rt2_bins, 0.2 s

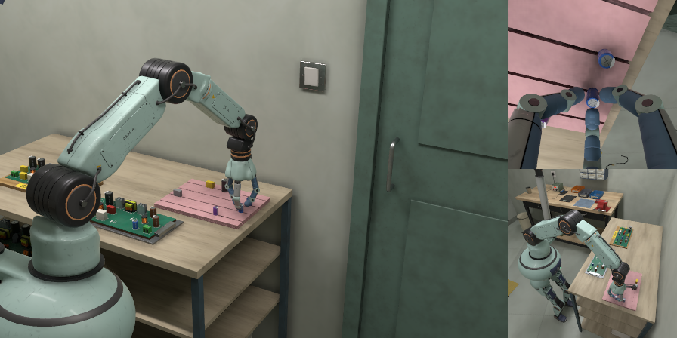R 595 -98 42, 0 0 -100, -25 -97 0, 21, tips 0 -19 146, 16 9 146, -16 9 146. Base. Camera -924 -955 918, 81 43 -40, 47 -88 1

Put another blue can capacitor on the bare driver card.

0 128 128 125 128 128 128 232 128 132 128 125 126 128 131 126 128 128 128 128
